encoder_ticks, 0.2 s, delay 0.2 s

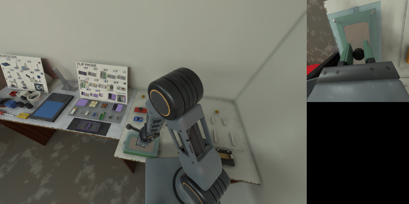R joints -36 29 142 120 18 20, 296 238 883, 9 40 -91, 98 -22 0, 29. Torso joints 560. Base. Camera 17 164 1583, 64 -2 -77, -4 -100 0
1635,2376,3662,3410,2258,2280,29,560,0,0,2048

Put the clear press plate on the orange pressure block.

1635,2400,3657,3458,2267,2229,18,560,0,0,2048
